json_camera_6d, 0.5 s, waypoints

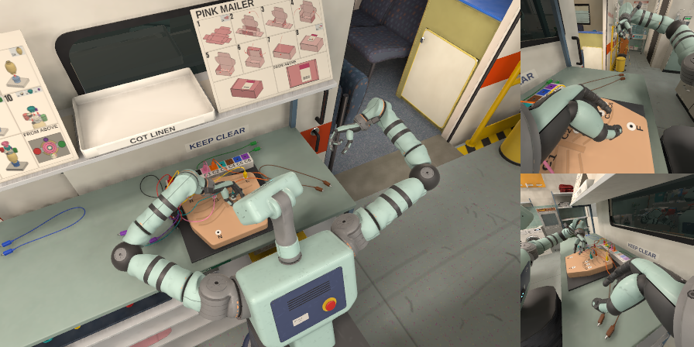R 283 -86 1241, -27 96 3, -93 -27 25, 16, tips 13 19 104, 13 59 105, 5 37 62. L -74 99 1200, 60 75 27, -53 63 -58, 16, tips 13 -19 104, 13 -59 105, 6 -36 63. Base. Camera 1096, -2 -65 -76
{"right": {"position": [0.283, -0.086, 1.241], "rotation": [-0.248, -0.036, -0.968, -0.930, -0.271, 0.248], "gripper": 0.016, "thumb": [0.013, 0.019, 0.104], "index": [0.013, 0.059, 0.105], "middle": [0.005, 0.037, 0.062]}, "left": {"position": [-0.074, 0.099, 1.200], "rotation": [0.605, -0.201, -0.770, -0.525, 0.626, -0.576], "gripper": 0.016, "thumb": [0.013, -0.019, 0.104], "index": [0.013, -0.059, 0.105], "middle": [0.006, -0.036, 0.063]}, "base": [0.000, 0.000, 0.000]}

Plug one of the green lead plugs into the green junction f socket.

{"right": {"position": [0.283, -0.085, 1.240], "rotation": [-0.248, -0.036, -0.968, -0.930, -0.271, 0.248], "gripper": 0.016, "thumb": [0.013, 0.019, 0.104], "index": [0.013, 0.060, 0.105], "middle": [0.005, 0.037, 0.062]}, "left": {"position": [-0.075, 0.099, 1.201], "rotation": [0.606, -0.201, -0.770, -0.525, 0.626, -0.576], "gripper": 0.016, "thumb": [0.012, -0.020, 0.104], "index": [0.013, -0.059, 0.105], "middle": [0.006, -0.037, 0.063]}, "base": [-0.001, -0.058, 0.000]}
